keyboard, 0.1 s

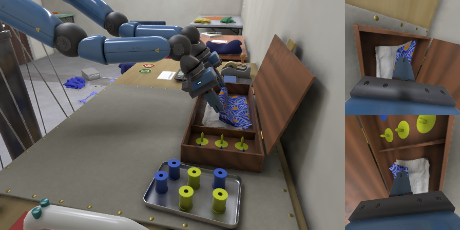R 144 339 668, 57 81 -12, -79 58 18, 2. L 192 340 869, 58 81 -13, 79 -59 -17, 2. Base. Camera 411, 0 48 88, 100 1 0

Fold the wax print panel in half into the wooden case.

R> a9 f7 w2 i1 j3 x2 L> a9 f7 w2 i1 j3 x2
